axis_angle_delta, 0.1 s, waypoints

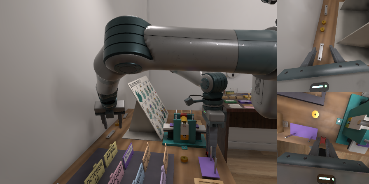R 282 133 21, 0 0 -100, 24 -97 0, 28. L 730 85 52, 26 -53 -81, -90 -45 0, 60. Camera 281 793 363, 39 -90 -17, -92 -39 -3

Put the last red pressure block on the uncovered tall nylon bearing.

right gripper: 0.0
left position: 0.0 0.0 0.0; rotation: -0.37 -0.29 -0.88 0.9
